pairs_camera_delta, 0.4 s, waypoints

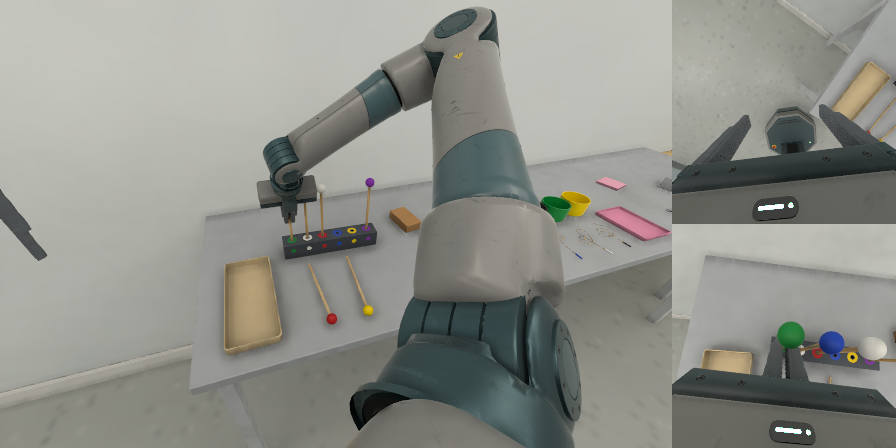R -128 -17 778, -12 40 91, 97 -15 19, 6. L -447 69 339, 0 80 60, 56 -50 66, 128. Camera 581, 0 -80 -60

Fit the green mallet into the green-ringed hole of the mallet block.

R: position x=+0 y=+9 z=+8 grip=-6 | L: position x=+0 y=+0 z=+0
